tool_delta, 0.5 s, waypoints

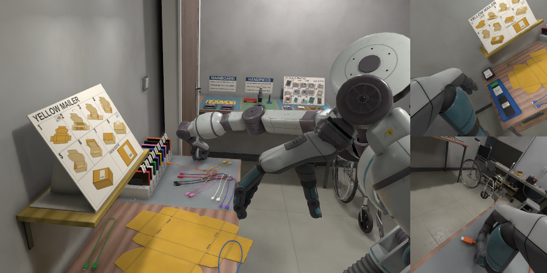R -19 823 1796, -9 99 11, 97 6 25, 0, tips 24 50 134, 28 65 136, 9 56 79. L 151 346 538, 0 100 0, 100 0 -8, 119, tips 21 14 152, 30 -130 154, 6 -130 154. Base. Camera 825, 1 35 94, 100 -2 0

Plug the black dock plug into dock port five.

R500501500500500500510t500486500i498516499m500497513 L500501500500500501500 B500500500
